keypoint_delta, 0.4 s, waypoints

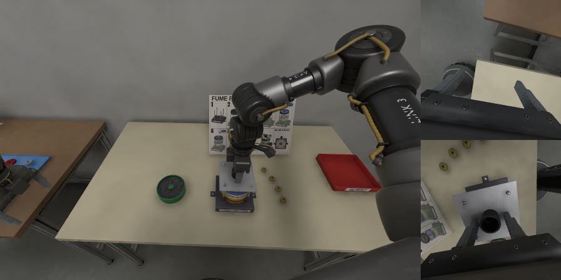R 97 502 352, 0 100 0, -3 0 -100, 56. L -563 507 244, 0 100 0, 5 0 100, 110. Base. Camera 1519, 0 69 72, 100 0 0

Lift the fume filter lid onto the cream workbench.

R500496501499500475501500525 L500500500 B500500500
